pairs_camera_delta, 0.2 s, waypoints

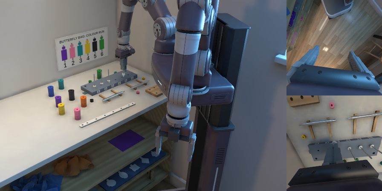R -119 -169 1918, -3 88 48, -65 35 -67, 4. L 101 188 1045, -3 87 49, 95 18 -26, 94. Base. Camera 1704, 4 -88 -48

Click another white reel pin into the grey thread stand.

R: position x=-39 y=-8 z=+22 rotation rx=+0.2 ry=+1.7 rz=+1.6 grip=-4 | L: position x=+0 y=+0 z=+0 rotation rx=-0.1 ry=+0.0 rz=+0.0 | base forward=+0 left=+0 turn_left=+0.0
